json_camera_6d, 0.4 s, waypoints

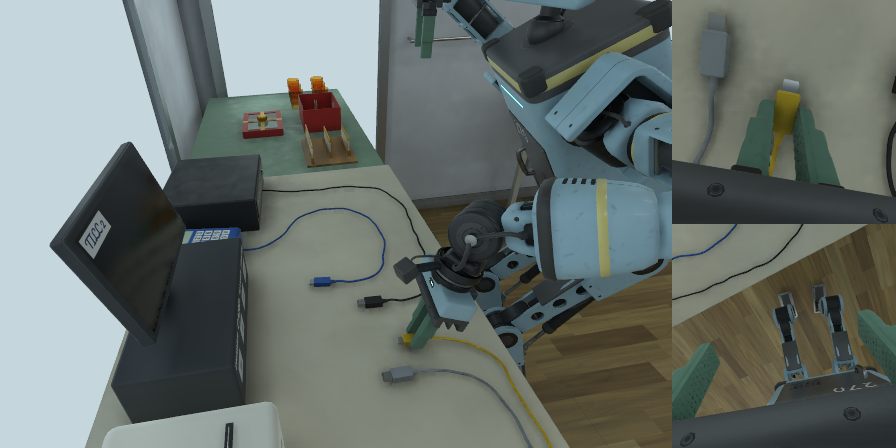R 177 -364 818, 3 83 56, 7 -56 83, 110. L 129 176 639, -30 81 50, -8 -55 83, 17. Camera 528, -3 -83 -56
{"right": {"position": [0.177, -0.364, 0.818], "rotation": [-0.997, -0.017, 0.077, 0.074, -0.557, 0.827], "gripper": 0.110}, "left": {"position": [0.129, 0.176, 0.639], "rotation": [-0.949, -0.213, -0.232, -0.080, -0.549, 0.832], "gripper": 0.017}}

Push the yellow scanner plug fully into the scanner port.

{"right": {"position": [0.177, -0.364, 0.818], "rotation": [-0.997, -0.017, 0.077, 0.074, -0.557, 0.827], "gripper": 0.110}, "left": {"position": [0.086, 0.120, 0.622], "rotation": [-0.948, -0.209, -0.239, -0.089, -0.548, 0.832], "gripper": 0.000}}
